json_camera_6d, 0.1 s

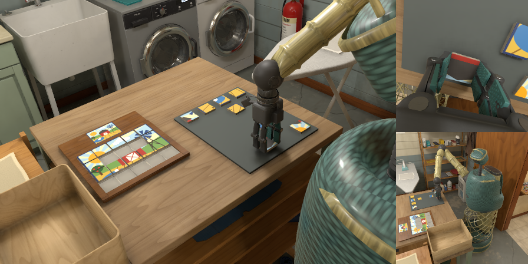R 216 27 1202, 8 80 59, 76 -44 48, 50. Base. Camera 794, -8 -80 -59
{"arm": {"position": [0.216, 0.027, 1.202], "rotation": [-0.641, -0.413, 0.647, 0.763, -0.435, 0.478], "gripper": 0.050}, "base": [0.000, 0.000, 0.000]}

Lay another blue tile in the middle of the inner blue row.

{"arm": {"position": [0.192, 0.012, 1.192], "rotation": [-0.765, -0.330, 0.553, 0.638, -0.501, 0.585], "gripper": 0.046}, "base": [0.000, 0.000, 0.000]}
